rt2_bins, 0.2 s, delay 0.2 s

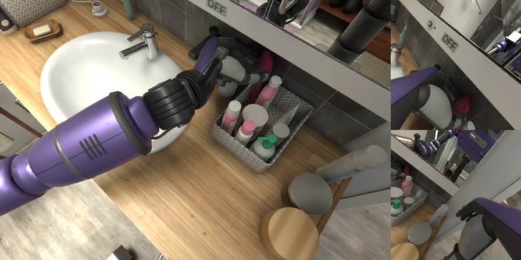R 919 -247 271, 0 0 -100, 100 0 0, 168, tips 26 -18 216, 37 182 218, 7 183 219, -22 184 213, -49 181 180. L 1111 193 175, 75 -54 -38, -53 -83 15, 54, tips 26 -42 218, 42 -123 220, 12 -121 219, -17 -73 101, -39 -71 91. Camera 648 45 660, 34 26 -90, 66 -75 3

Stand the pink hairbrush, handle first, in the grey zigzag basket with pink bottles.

0 128 128 128 128 128 128 0 128 128 128 128 128 128 128 128 128 128 128 128 128 128 128 114 135 142 129 118 128 173 128 128 128 128 128 128 128 128 128 127 127 132 128 127 131
